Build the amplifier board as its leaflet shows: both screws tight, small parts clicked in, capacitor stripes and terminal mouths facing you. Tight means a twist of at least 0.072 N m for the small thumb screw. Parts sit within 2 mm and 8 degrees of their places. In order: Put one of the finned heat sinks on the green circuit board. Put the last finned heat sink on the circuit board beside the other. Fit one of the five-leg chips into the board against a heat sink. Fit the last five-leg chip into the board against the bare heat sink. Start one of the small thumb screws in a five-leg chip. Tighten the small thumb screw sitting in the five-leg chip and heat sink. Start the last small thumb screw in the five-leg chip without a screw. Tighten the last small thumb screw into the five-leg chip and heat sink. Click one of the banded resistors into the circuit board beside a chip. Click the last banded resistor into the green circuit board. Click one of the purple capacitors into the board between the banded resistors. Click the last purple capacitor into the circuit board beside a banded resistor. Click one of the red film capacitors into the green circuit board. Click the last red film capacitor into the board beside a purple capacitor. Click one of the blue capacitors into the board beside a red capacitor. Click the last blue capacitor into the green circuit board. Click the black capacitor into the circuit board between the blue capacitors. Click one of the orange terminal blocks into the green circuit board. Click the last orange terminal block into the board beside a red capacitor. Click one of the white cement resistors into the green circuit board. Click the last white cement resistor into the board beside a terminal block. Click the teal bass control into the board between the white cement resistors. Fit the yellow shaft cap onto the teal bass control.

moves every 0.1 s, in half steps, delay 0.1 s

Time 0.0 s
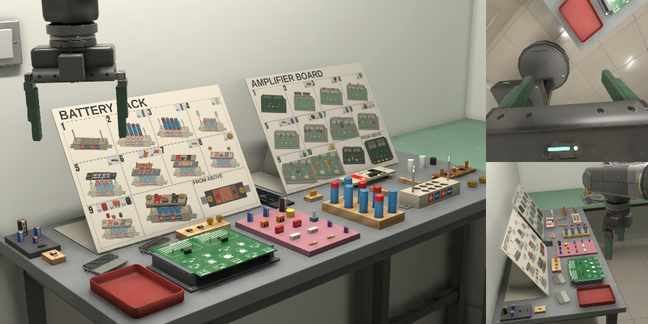C516 R441560501500600500599500511110e384474434

hold
B500498501
B498494504
R500500500 B496488508
B495482511
B493477515
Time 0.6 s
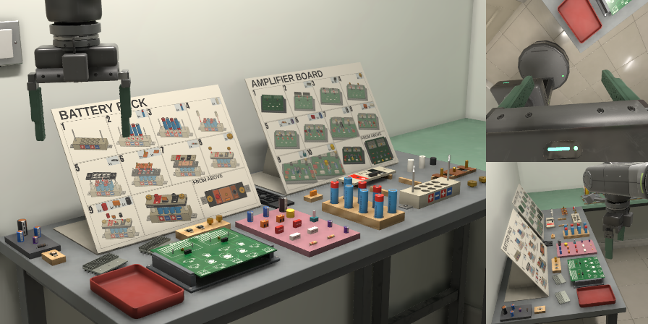C516 R443560501500600500599500513110e386474433

B492471519
B490465522
B489460525
B488456528
B487451531
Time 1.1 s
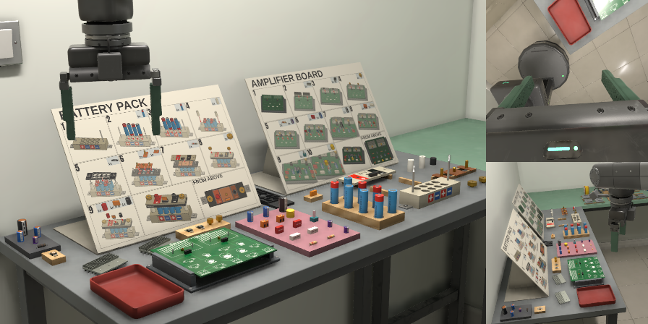C516 R454560503500600500598500521110e402474431

B486447534
B485443536
B484440538
B484437540
B483435542
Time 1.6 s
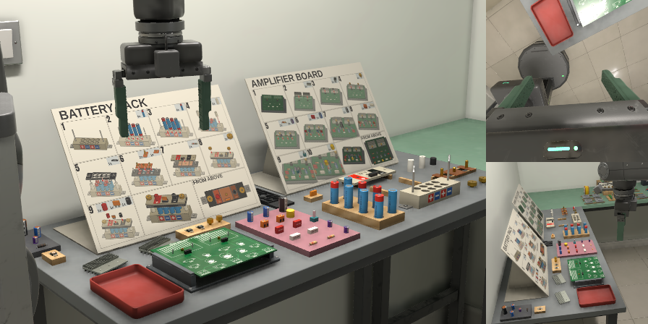C516 R472560509500600500594500534110e430474430

B483433543
B482431544
B482430544
B482430544
B482431544
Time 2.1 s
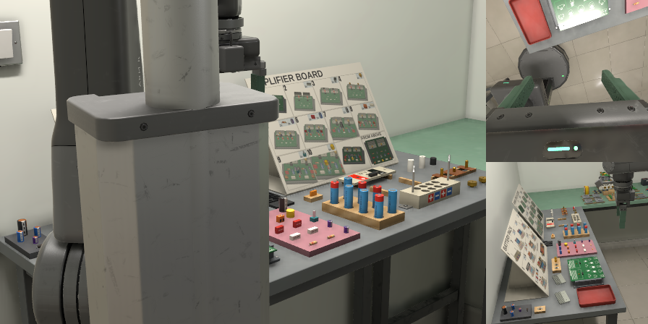C516 R494560519500600500587500549110e464474435

B483431544
B483432544
B483434543
B483436541
B484439539
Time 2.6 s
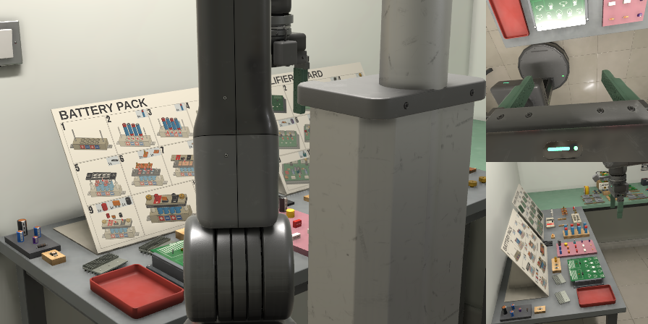C516 R514560534500600500577500564110e504474447

B485442537
B485445535
B486449532
B488454530
B489458527
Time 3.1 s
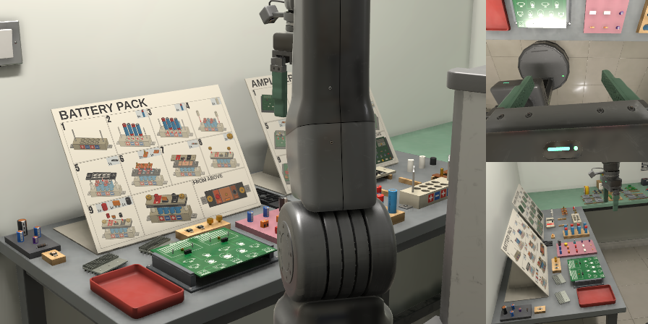C516 R526560546500600500568500573110e524474457

B490463523
B491469520
B492474517
B494479513
B496485509
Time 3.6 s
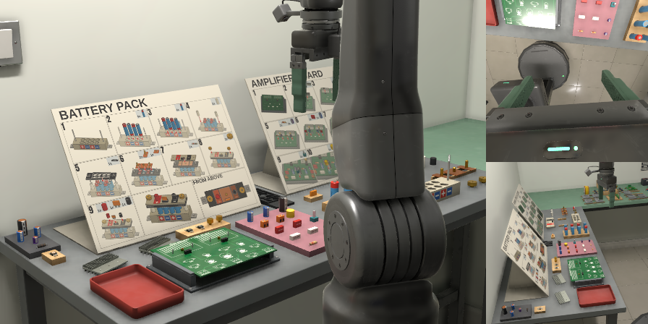C516 R533560555500600500562500578110e539474466

B497491506
hold
hold
hold
hold
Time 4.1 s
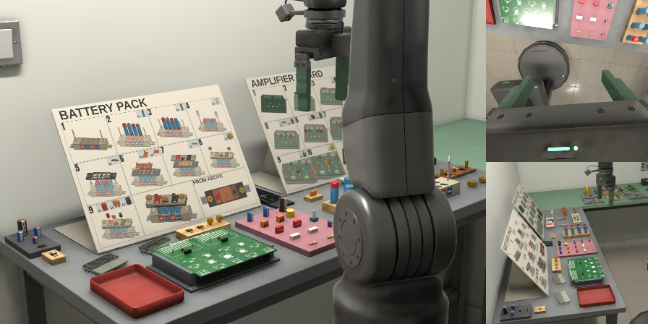C516 R534560556500600500561500579110e543474469

R497502499
R486510502
R470522506
R453538511500498500500
R437550515500498500465
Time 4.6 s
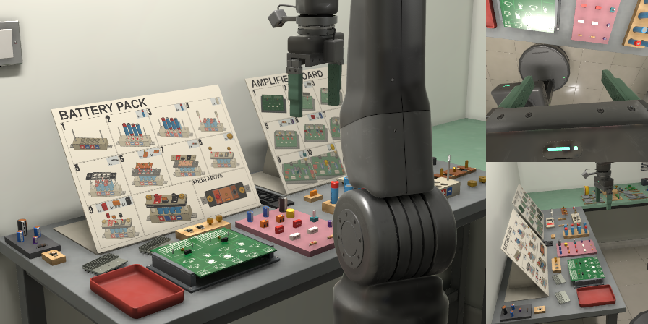C516 R529564558500600500561500579110e542474471

R427558517500498500500
R421562519
R420562520501498502500
R421562519501496502500
R421562518
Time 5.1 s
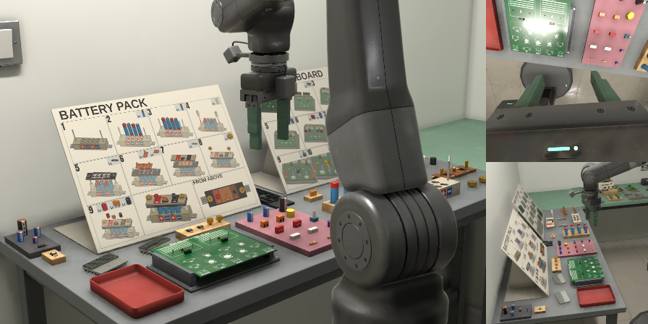C516 R509581563500600499559500581075e533477484

R419562518501498502500
R421562519
R421562519501498502500
R421560519
R421562519503498501500
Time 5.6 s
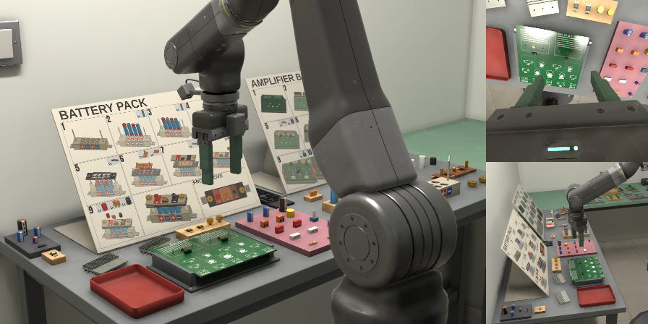C516 R487598569500600499557500582075e518485499

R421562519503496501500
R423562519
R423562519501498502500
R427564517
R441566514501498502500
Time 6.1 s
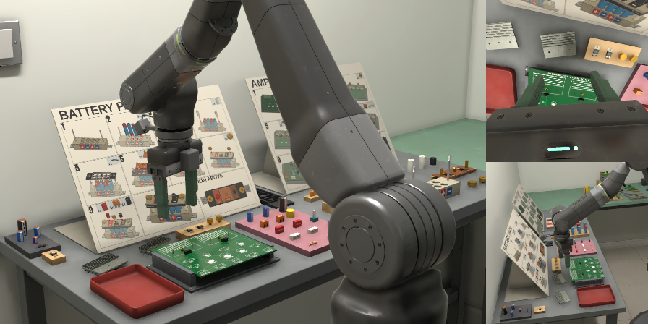C516 R465616575500600500555500583075e501498510

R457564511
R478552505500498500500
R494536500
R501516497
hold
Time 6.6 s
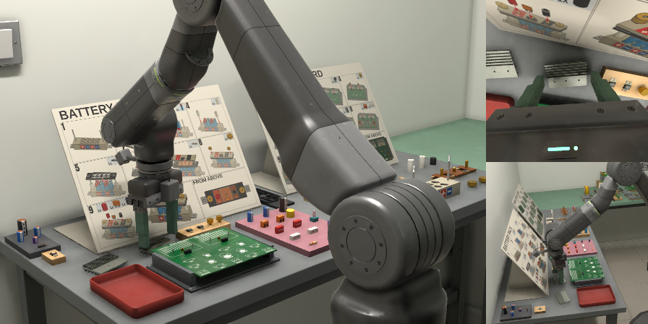C516 R457631577500600500554500584075e491509517

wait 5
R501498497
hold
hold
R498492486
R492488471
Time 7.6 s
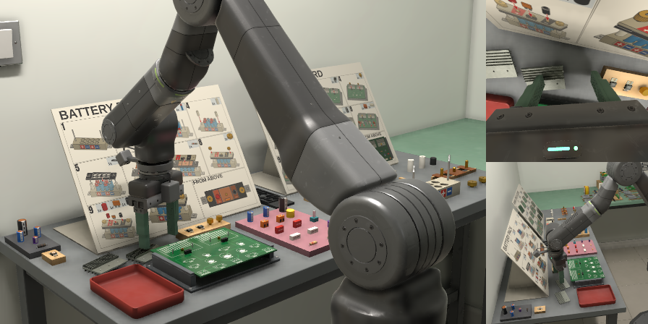C516 R457631576500600500554500584075e491509517

R486484456501498502500
R486488450
R492502464500498500500
R497516486
R500514496
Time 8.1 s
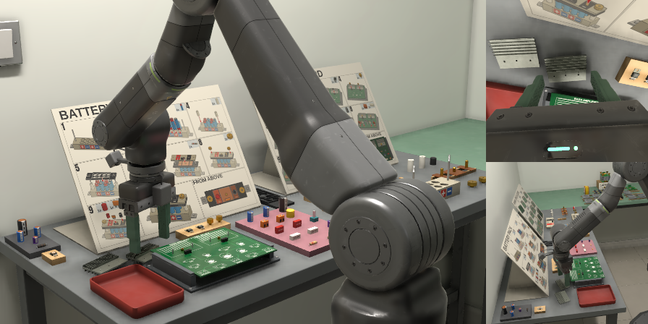C516 R454629567500600500553500585075e490505511

hold
hold
hold
R502508499
R502516499
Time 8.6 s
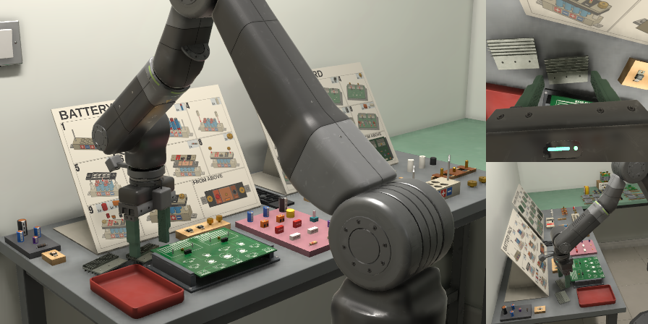C516 R454631566500600500553500585075e489506511

R500518500
R500514500
R502508499
hold
hold
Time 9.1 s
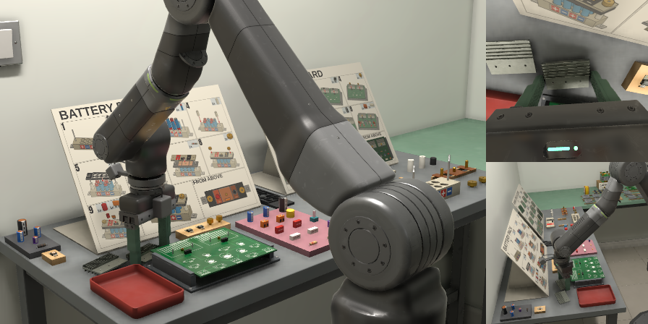C516 R454635567500600500553500585075e488508513

R502498499500502500485
hold
hold
R499498498
R499494498
R501480497
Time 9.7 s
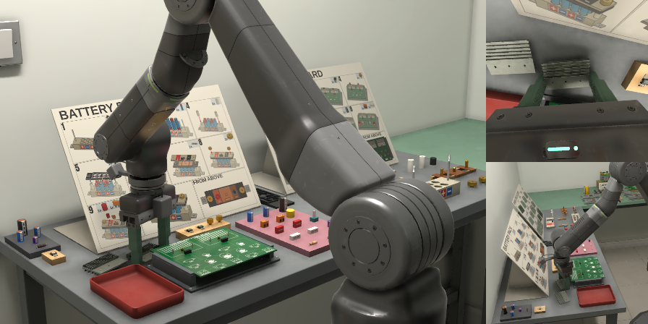C516 R454635567500600500554500584069e488508513

R502462499
R504438498
R511426500500502500500
R547444504500512500500
R584474511500522500500
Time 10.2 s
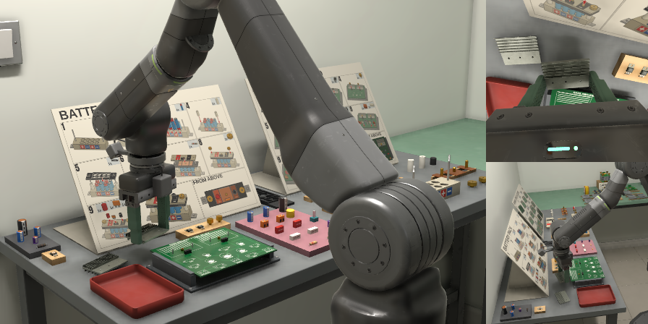C516 R455622567500600500554500584069e493502509

R601492515500526500500
R599498515500526500500
R592504514499524498500
R578508511501520497500
R550518505502512499500
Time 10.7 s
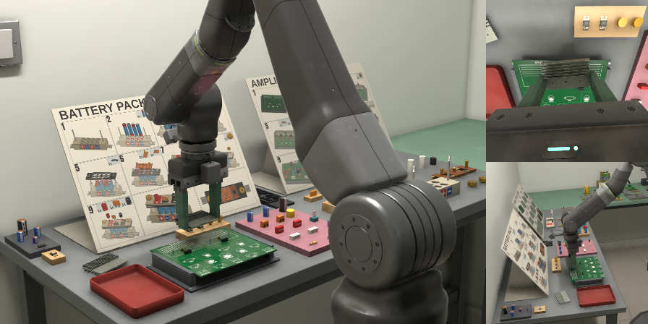C516 R480620570499600500572501570069e506495511

R520522501500506500500
R504514498
R501504497
hold
hold
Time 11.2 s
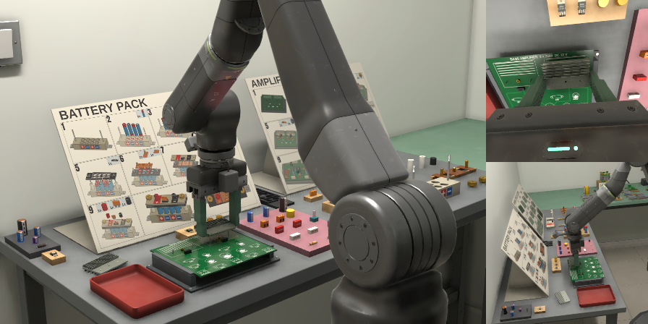C516 R486624571500600500576500565069e508496513

R501500497
R501504497
R501506497
R499508498
R500510500
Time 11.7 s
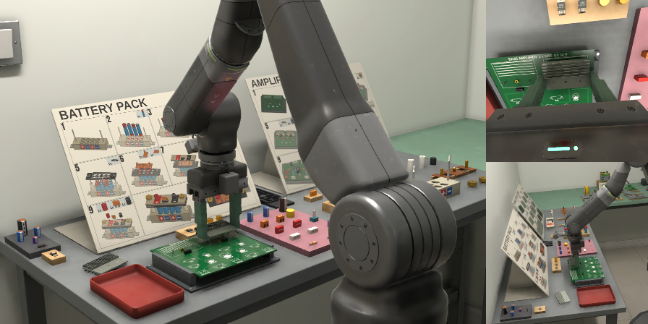C516 R486625571500600500576500565069e507497514

R502510499
R501506497
hold
R501500497
hold
hold
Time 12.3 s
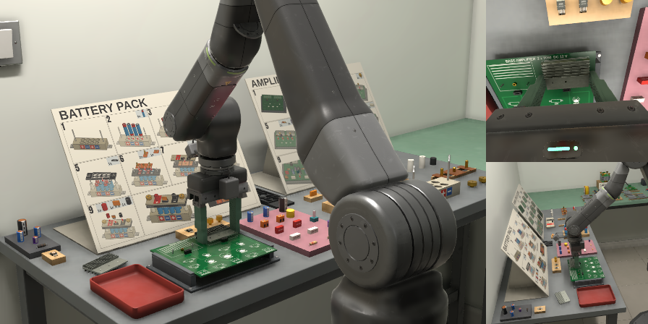C516 R487627571500600500576500565069e506498515

hold
R499498498502500499510
R499498498502500499506
hold
R502498499
hold
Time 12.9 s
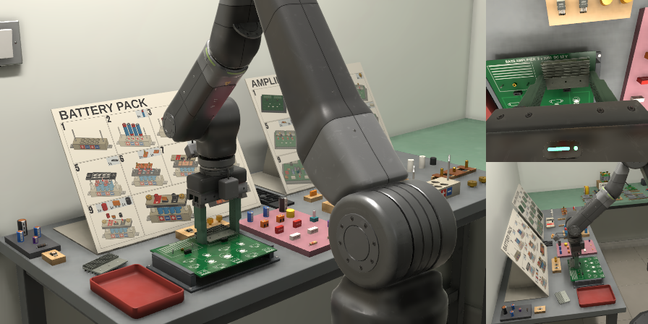C516 R486627571500600500576500565075e506498515

hold
R501488497
R501470497
R491452495
R476438490500496500500
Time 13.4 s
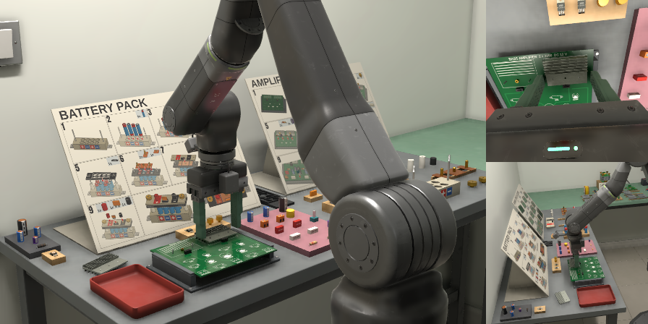C516 R486621571500600500576500565075e508495511

R449442482500492500500
R420460474500488500500
R405474468500486500500
R399480466500486500500
R399480466498486501500
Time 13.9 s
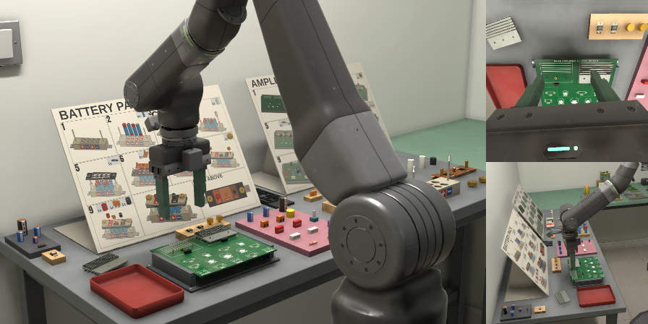C516 R467611565501600501569499572075e504493504

R400480468498486501500
R400482468501486502500
R399484466501486502500
R419510473501488502500
R453554485500492500500
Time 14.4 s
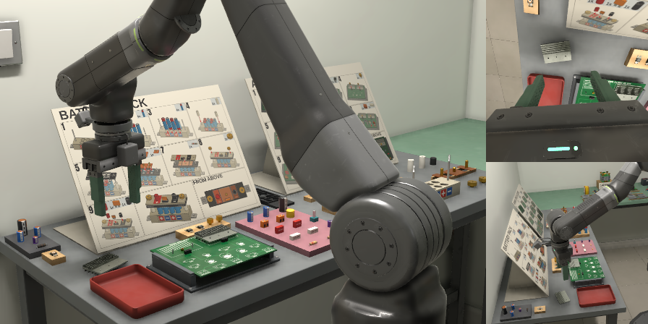C516 R439607557500600500559499581075e492497499

R480582493
R495588498
R502574499
R504552498
R504530498
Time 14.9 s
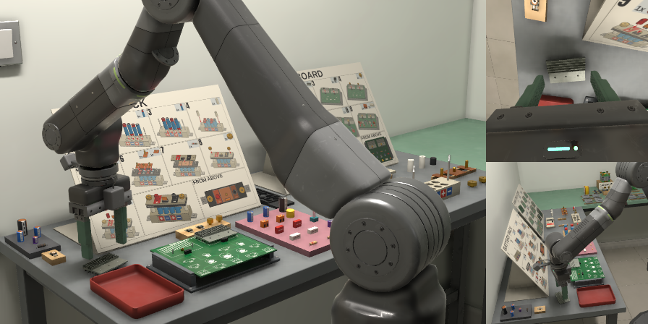C516 R435628555501600500557499582075e481507503

hold
hold
hold
hold
R498508501
R497516499
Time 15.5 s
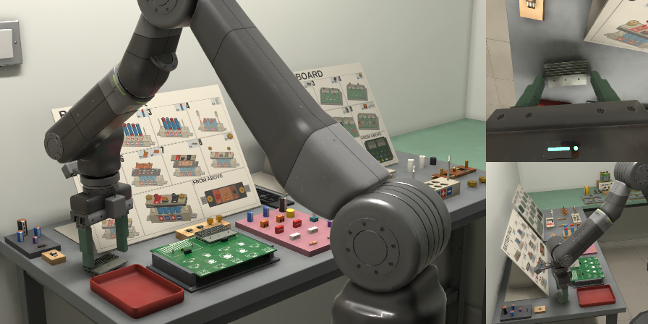C516 R435630555500600500557499582075e480509504

R499516498
R502512499
R500508500
hold
hold
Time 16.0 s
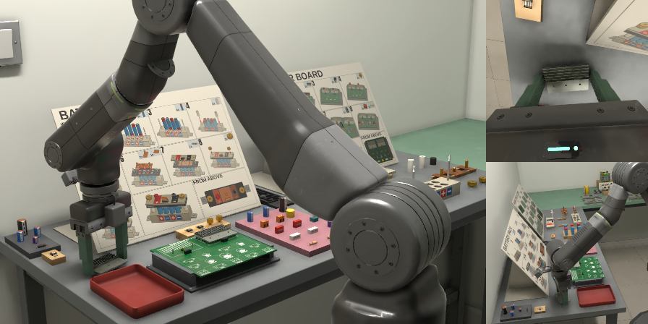C516 R435634556501600500557499582075e478511505

R502498499501498502485
hold
hold
hold
R501496497
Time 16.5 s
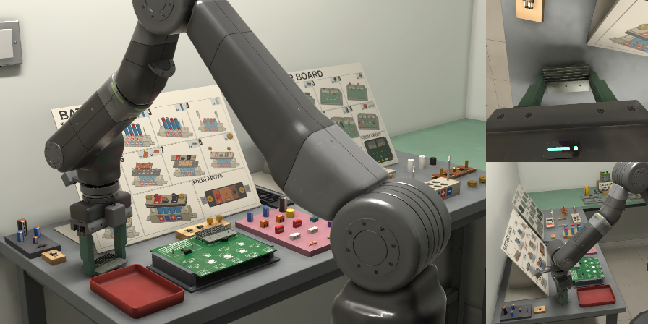C516 R434634556500600501556500583069e478511505

R502480499
R502458499
R502432499
R504414498
R511408500499502498500
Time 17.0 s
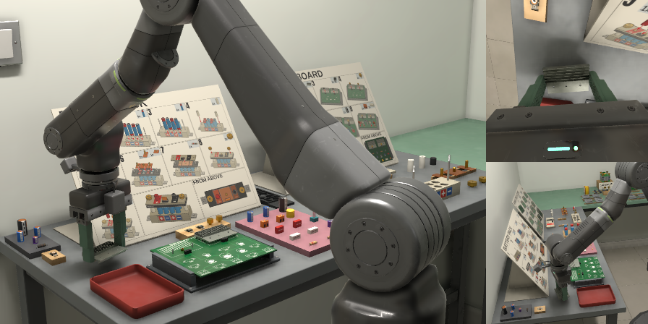C516 R435626556500600501556500583069e482506503

R524418501497506499500
R558460504498512501500
R590504508500518500500
R602526510500522500500
R601530508500522500500
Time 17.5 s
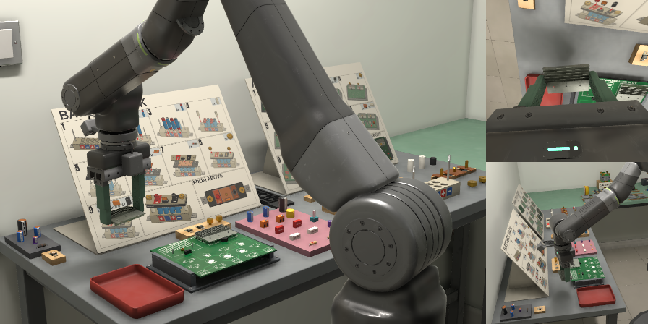C516 R447612557500600500563500577069e493496500

R594532507500520500500
R578534507502518499500
R547534504
R518530501499504498500
R504518498
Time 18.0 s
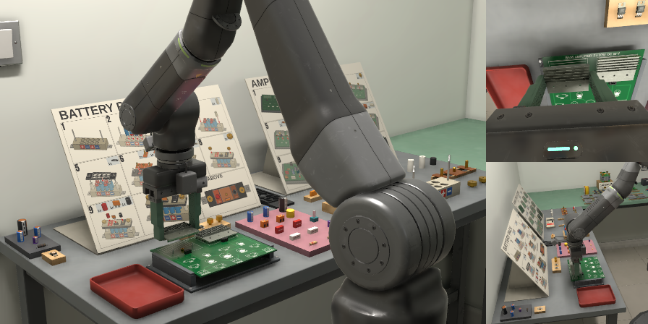C516 R468621559499600500575500566069e500494504

hold
hold
hold
R499500498
R500504500500498500500
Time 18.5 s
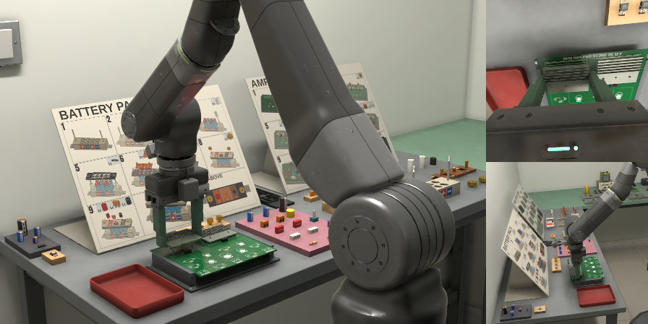C516 R469624559500600500576500565069e499496505

R500508500
R500510500
R501510497
R501508497
R502504499
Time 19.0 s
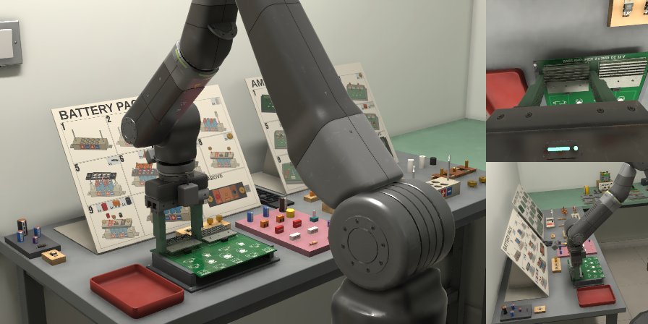C516 R469627559500600500575500566069e498497507

R500502500
hold
hold
R501500497501500502510
R501500497501500502507
hold
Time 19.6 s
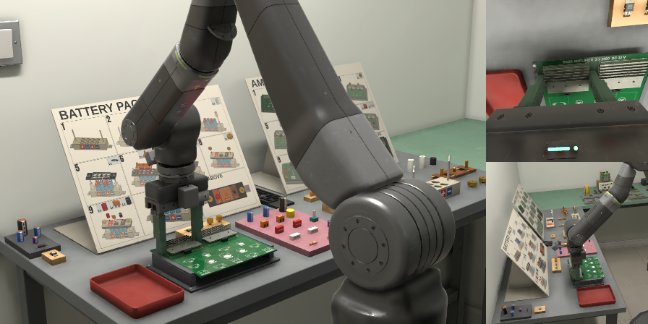C516 R469627559500600500575500566069e498497507

hold
hold
hold
R500488500
R500472500
